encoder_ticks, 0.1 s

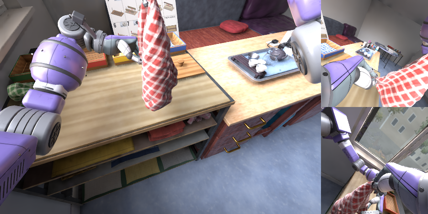R joints 124 15 -40 74 105 -99 -37, 514 16 370, 3 19 -98, -22 96 17, 0, tips 15 56 121, 23 58 127, 3 46 122, -13 47 122. L joints 89 18 -19 63 96 -92 5, 582 48 186, -59 -66 -46, -74 67 -2, 0, tips 13 -50 121, 23 -51 126, 4 -48 126, -13 -47 122. Torso joints 298. Base. Head 0 50. Camera 197 0 434, 64 0 -77, 0 -100 0
3456,2223,1590,2894,3241,920,1629,0,15,56,121,23,58,127,3,46,122,-13,47,122,3065,2251,1831,2764,3141,1004,2106,0,13,-50,121,23,-51,126,4,-48,126,-13,-47,122,298,0,0,2048,2049,2617

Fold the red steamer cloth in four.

3425,2233,1595,2996,3225,957,1652,0,21,86,100,19,27,112,5,40,119,-13,48,122,3104,2281,1819,2773,3110,985,2076,0,21,-82,100,18,-24,111,6,-34,118,-13,-48,122,298,0,0,2048,2048,2617
